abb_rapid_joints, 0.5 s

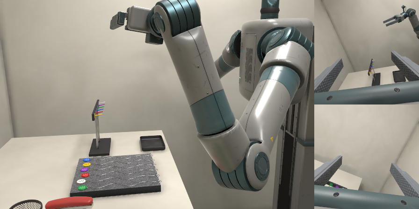R joints 16 57 39 139 -110 72 10, 519 -436 549, 97 24 -7, 25 -95 19, 128. L joints 39 42 21 113 -63 87 -29, 511 310 539, 32 -94 -7, -94 -31 -18, 128. Torso joints 756. Camera 468 1130 529, 0 -97 -23, -100 1 -2
T_ROB_R: MoveAbsJ [15.6,57.2,39.1,139.3,-110.3,71.6,9.8], vmax, fine, tool0;
T_ROB_R: g_MoveTo 128.0;
T_ROB_L: MoveAbsJ [38.9,42.2,21.4,113.2,-62.8,86.5,-29.0], vmax, fine, tool0;
T_ROB_L: g_MoveTo 128.0;
Set_torso [756.2];

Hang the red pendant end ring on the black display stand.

T_ROB_R: MoveAbsJ [10.0,61.3,40.9,138.6,-108.9,66.1,11.2], vmax, fine, tool0;
T_ROB_R: g_MoveTo 93.5;
T_ROB_L: MoveAbsJ [38.9,42.2,21.3,113.1,-62.8,86.5,-29.0], vmax, fine, tool0;
